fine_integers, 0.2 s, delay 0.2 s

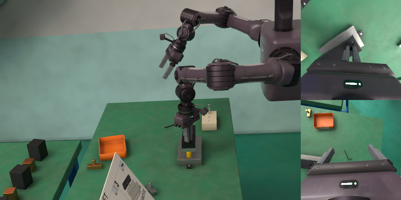R 571 -200 285, 56 3 -83, 20 -97 10, 110. L 457 149 109, 0 1 -100, 61 79 0, 9. Base. Camera 363 1847 1053, 13 -91 -41, -99 -10 -9
57113,-19985,28479,29496,3474,9070,11000,45703,14939,10888,-10138,-29735,-83,878,0,0,0

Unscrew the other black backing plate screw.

57118,-19954,28510,29503,3471,9077,11000,45680,14910,10930,-1047,-31374,-72,2378,4,-1,1
